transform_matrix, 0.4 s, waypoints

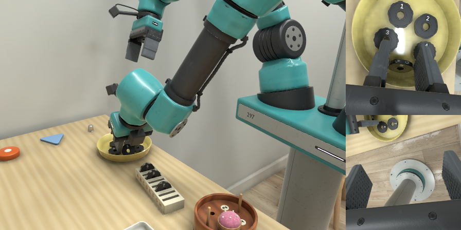R 489 -298 225, 39 26 -89, 5 -97 -26, 94. L 596 -151 41, -2 -54 -84, -100 3 0, 33. Camera 854 498 399, -48 -79 -38, -86 51 3
right matrix: 0.921 0.048 0.386 0.489 -0.057 -0.965 0.256 -0.298 0.385 -0.258 -0.886 0.225; gripper: 0.094
left matrix: -0.026 -0.999 -0.022 0.596 -0.841 0.034 -0.540 -0.151 0.540 0.005 -0.842 0.041; gripper: 0.033

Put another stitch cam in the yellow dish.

left matrix: -0.023 -0.999 -0.025 0.596 -0.844 0.033 -0.535 -0.156 0.536 0.009 -0.844 0.034; gripper: 0.048
